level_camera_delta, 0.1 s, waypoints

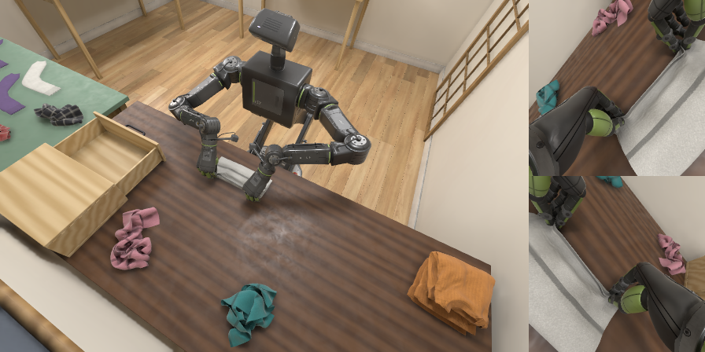R -179 862 586, 2 100 9, -18 9 -98, 0, tips 17 40 125, 22 53 126, 8 51 125, -12 47 121, -27 48 109. L -6 861 490, 7 100 6, 74 -9 67, 0, tips 17 -44 124, 22 -54 127, 2 -48 124, -13 -47 122, -27 -49 110. Base. Camera 886, 4 83 56, 100 -5 0

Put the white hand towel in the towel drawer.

R502476507500501500500t505543475i496472486m496488493r500500500l500501500 L505475506499499501500t504461475i496529485m502508495r500500500l500499500 B500500500
